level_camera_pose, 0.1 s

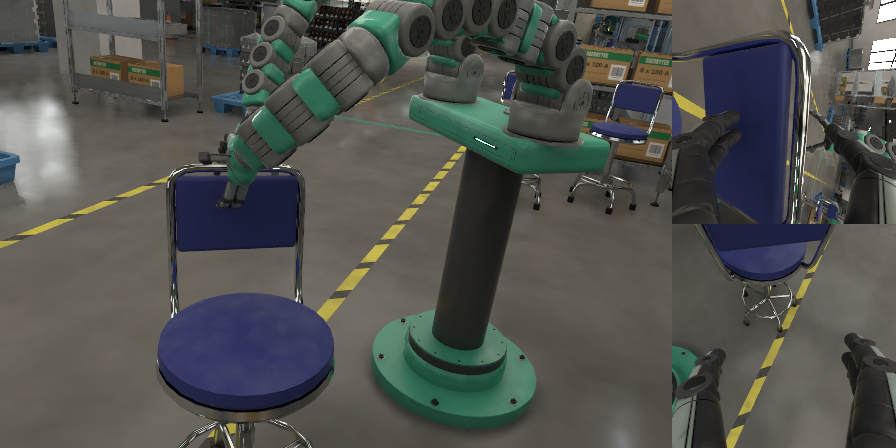R -188 437 1304, -5 81 -59, -99 -11 -7, 126, tips 0 -75 146, 12 74 147, -12 74 147. L -192 351 1027, -43 55 72, -16 -83 54, 93, tips 0 54 146, 12 -56 147, -12 -56 147. Camera 1122, 4 39 92, 100 -9 0
R453609576495581441401489493126t500500500i500500500m500500500 L452588507457555572484417554093t500500500i500500500m500500500

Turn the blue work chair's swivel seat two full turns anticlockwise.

L452592509457555572484417554089t500499500i500504500m500504500
